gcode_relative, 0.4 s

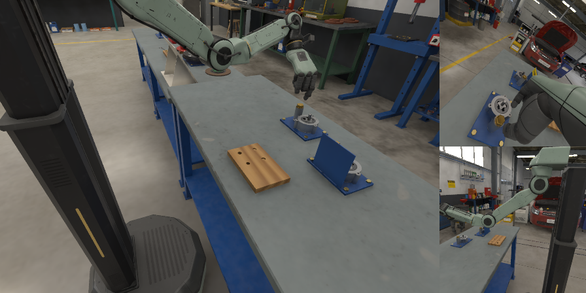R 744 8 143, 7 -1 -100, -11 -99 0, 25, tips 17 26 148, 20 86 150, 9 53 82, -14 49 74. Base. Camera 112 -688 518, 30 75 -60, 93 -36 1

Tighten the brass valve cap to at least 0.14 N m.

G91 G1 X-19.4 Y0.3 Z30.4 A-2.7 B-7.2 C10.0 S31.1
M100 (thumb) 1.3 -0.5 -0.5
M100 (index) 0.2 1.3 0.5
M100 (middle) -0.5 -0.2 4.4
M100 (ring) 0.0 -0.1 3.1
